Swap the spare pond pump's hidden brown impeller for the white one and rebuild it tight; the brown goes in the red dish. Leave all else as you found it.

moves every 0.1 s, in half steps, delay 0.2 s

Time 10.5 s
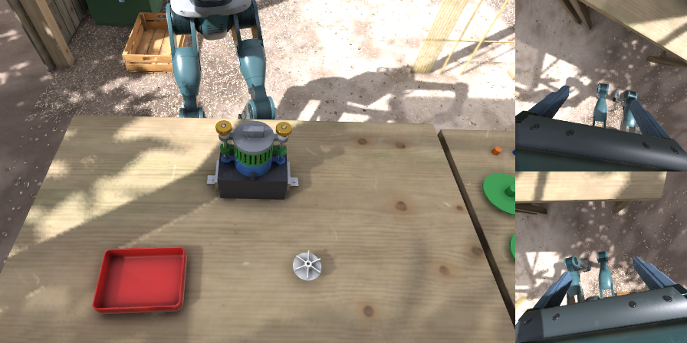C554 R438599445500600501402500480110e369556471 L539593453500600499402500481110e579552515

hold
B503501499
B510503497
B519505494
B529507491
B538510489
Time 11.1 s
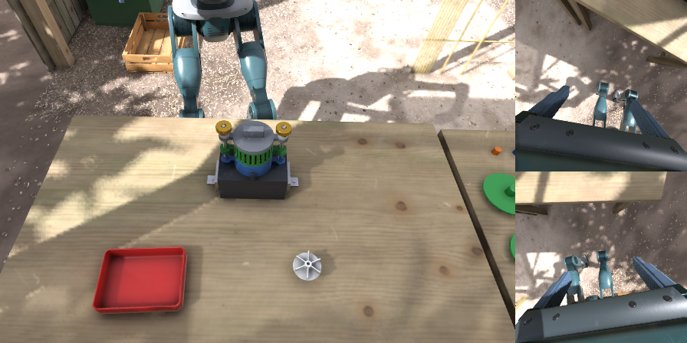C554 R439599442500600501402500481110e370556468 L540593449500600499402500481110e581552510

B546512486
B553513484
B559515482
B562516481
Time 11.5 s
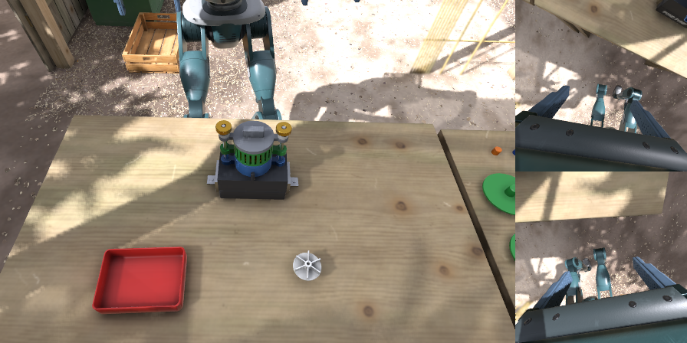C554 R444599423500600501401500485110e375556454 L545593425500600499401500486110e588552488

B565516480
B567516480
B566516480
B564516480
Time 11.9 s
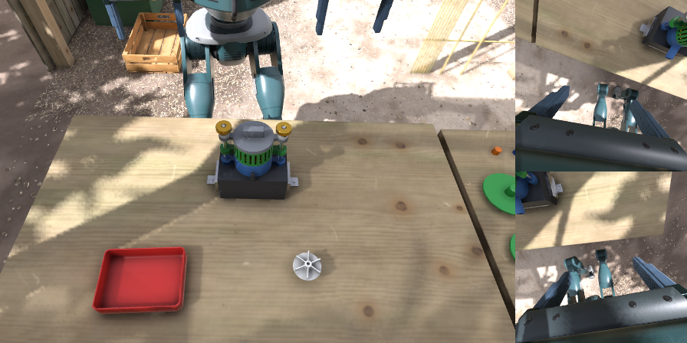C554 R448599400500600501400500491110e382556434 L550593397500600499400500491110e596552455

B562516481
B558515482
B551513484
B543511487
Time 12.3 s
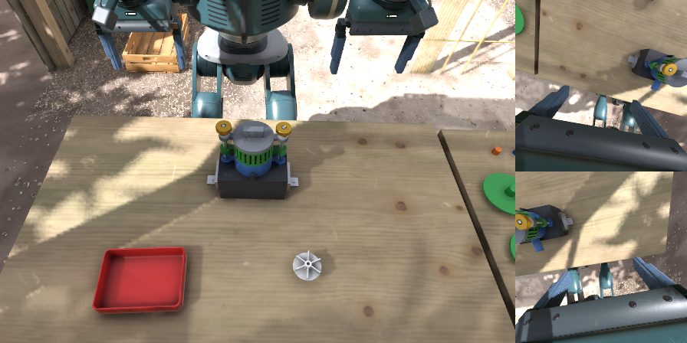C554 R452600376500600501400500496110e387556413 L553593367500600499400500497110e603552422

B535509489
B527507492
B518505494
B508502498
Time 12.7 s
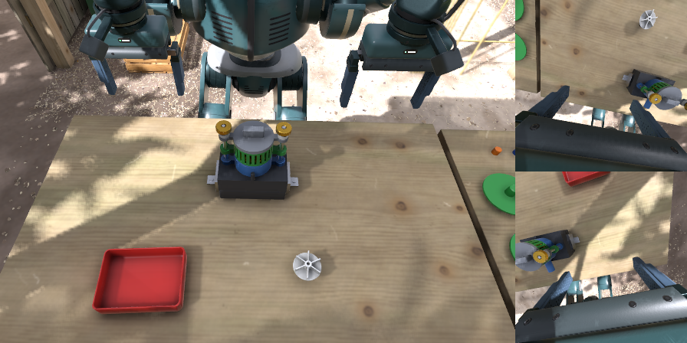C554 R453599362500600501400500500110e390556401 L554593349500600499400500500110e605552402

hold
hold
hold
hold
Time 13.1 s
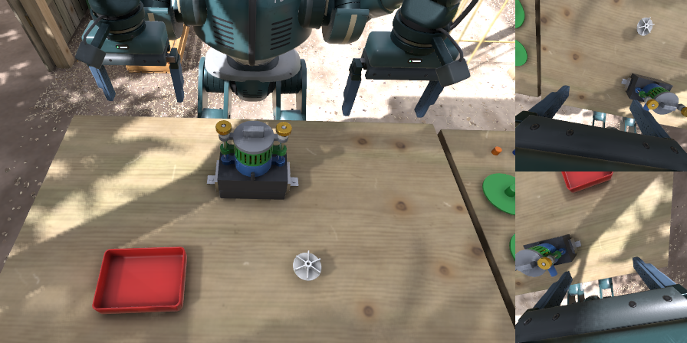C554 R453599360500600501400500500110e390556400 L554593348500600499400500501110e606552400

hold
L490500503500524500500
L480502505500552500460
L472504508500578500460e493508482
L467506508500594500460e489508481
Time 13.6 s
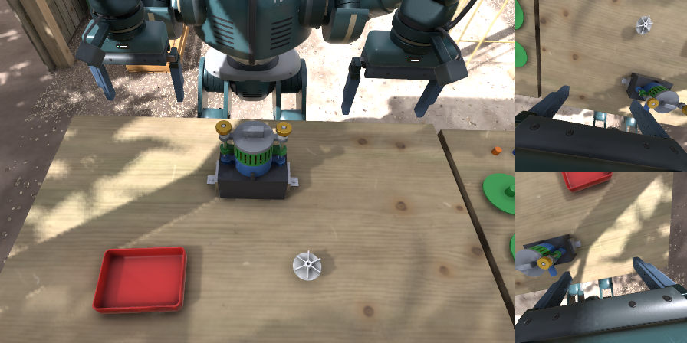C554 R453599360500600501400500500110e390556400 L552593348500600499401500513109e605553399

L461506509502604500460e486510477
L461506511502608500460e484510475
L463504511500608502464e486510477
L461504511500608502500e484512475
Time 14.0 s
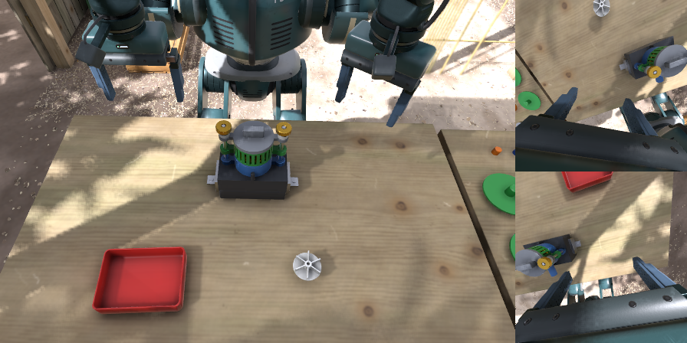C554 R453599360500600501400500500110e390556400 L545594349500600500433500574073e602554394

L461504509500608502500e480512473
L463506509500606500500e480514473
L463506511500608500500e478514471
L461504511500608500500e478514473
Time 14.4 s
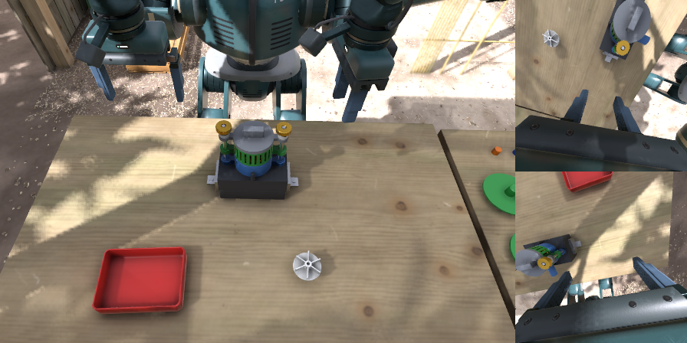C554 R453599360500600501400500500110e390556400 L536595352500600500516500599042e599557388

L461504509500608502500e476514474
L463504509500608502500e474514474
L463504509500606500500e474514474
L461506511500606500500e472516474
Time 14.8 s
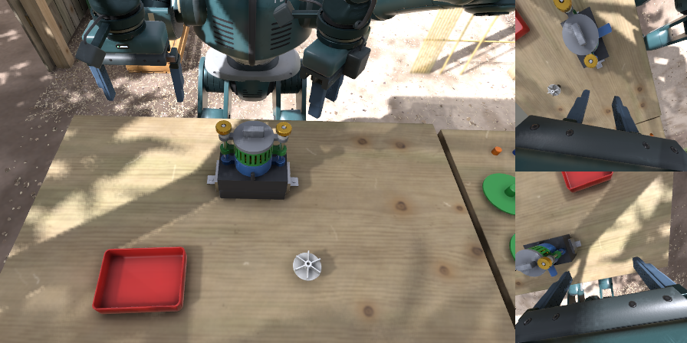C554 R453599360500600501400500500110e390556400 L527596354500600500582500557042e594560383

L463506511500604502500e472516476
L465504509500600502500e475500488
L470504506500582500500e477492494
L478502506500558500500e483498493
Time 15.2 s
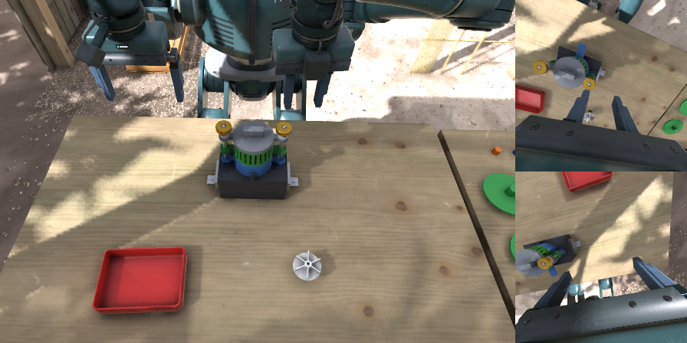C554 R453599360500600501400500500110e390556400 L520597356500600500600500493042e588562378

L490502503500532502500e494504494
L498500500
hold
hold
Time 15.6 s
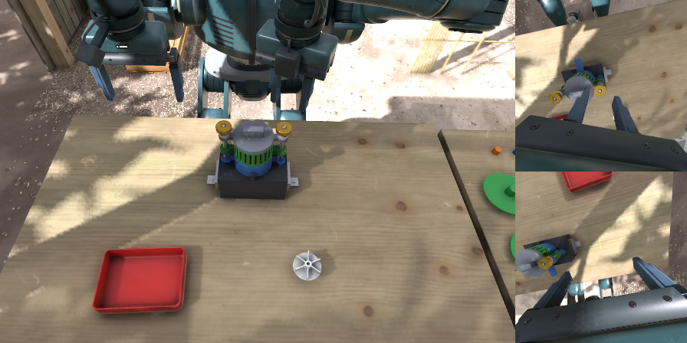C554 R453599360500600501400500500110e390556400 L516598356500600500590500457042e586562377

hold
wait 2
L498520496500518500500
L495542492500538500500
L495554488502550500500
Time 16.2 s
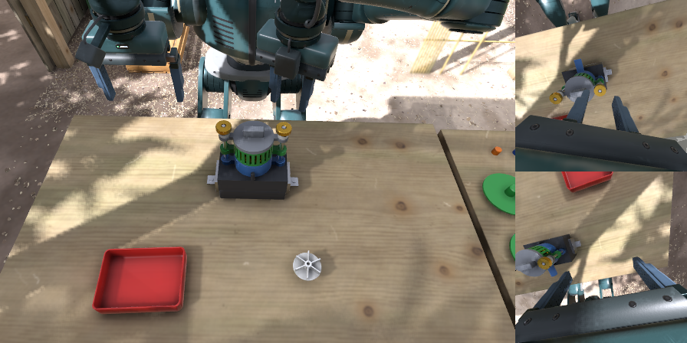C554 R453599360500600501400500500110e390556400 L516600356500600500586500449042e586563376

L495552490500550500500e499532486
L496546494500532500500e501522492
L498536498500510500476
L500522498
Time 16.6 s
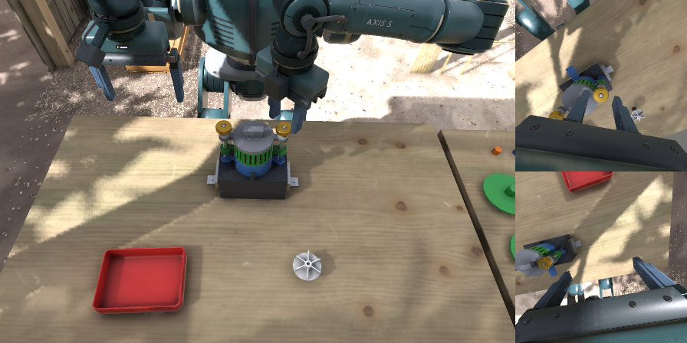C554 R453599360500600501400500500110e390556400 L515610354500600500569500428042e585570373

hold
hold
hold
hold
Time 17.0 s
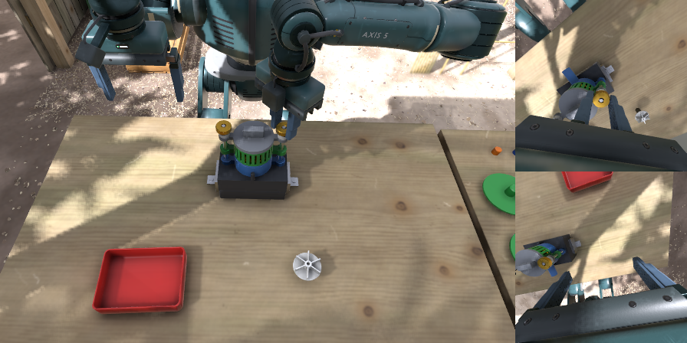C554 R453599360500600501400500500110e390556400 L515613354500600500569500427027e586571373

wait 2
L502500500500450500500
L502500500500400498500e501480508
L502500500500380498500
L500500500500380498500e501472512
L500500500500380498500
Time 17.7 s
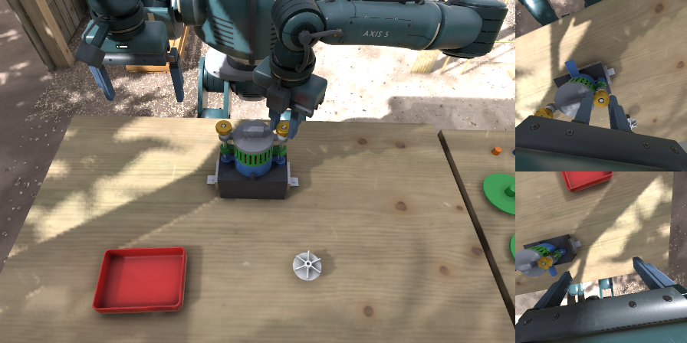C554 R453599360500600501400500500110e390556400 L515613354500600500594500466027e586568374

L500500500500380496500e497472512
L500500500500380496500
L500500500500380496500e495470514
L500500500500378498500
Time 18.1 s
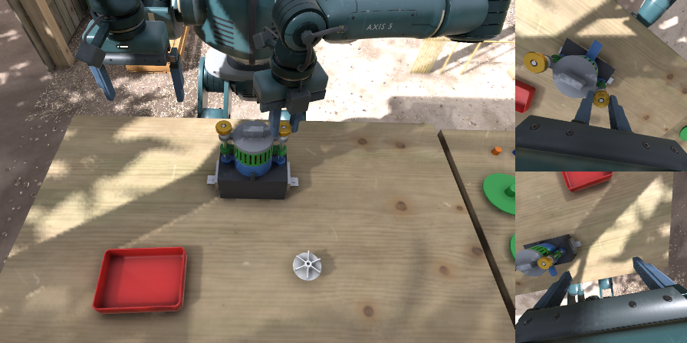C554 R453599360500600501400500500110e390556400 L515613354500600500586500551027e586563377

L500500500500378498500e493468515
L500500500502380498500
L500500500502380498500e489468517
L500500500502378498500
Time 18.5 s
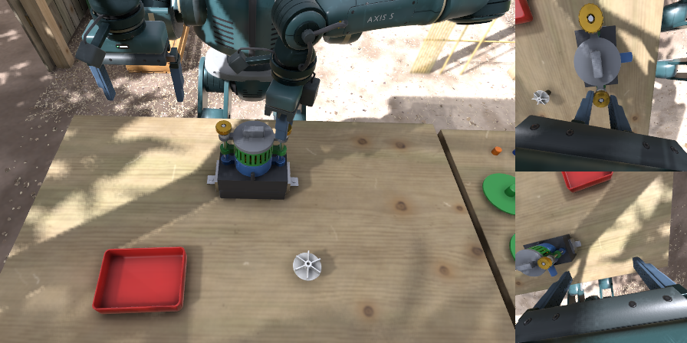C554 R453599360500600501400500500110e390556400 L515612354500600500514500599027e585557380

L500500500500378498500e487468519
L500500500500378498500
L500500498500378498500e483466521
L500500498500380498500
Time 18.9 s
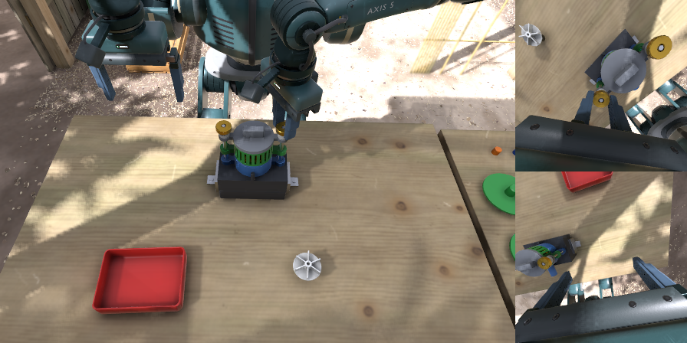C554 R453599360500600501400500500110e390556400 L515612354500600500431500572027e583550384

L502502498500380496500e480464524
L502502498500378496500
L502502498500378496500
L502502498500378496500e485482515
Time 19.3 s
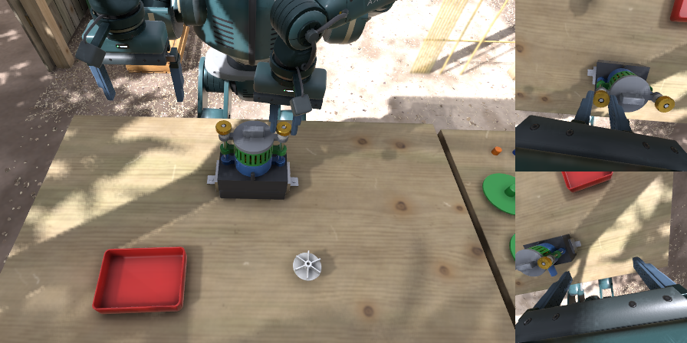C554 R453599360500600501400500500110e390556400 L515612354499600501400499492027e579543389

L502500498500378496500e492494505
L502500498500378496500e500500498
L504500498500386496500
L504502498500428496500
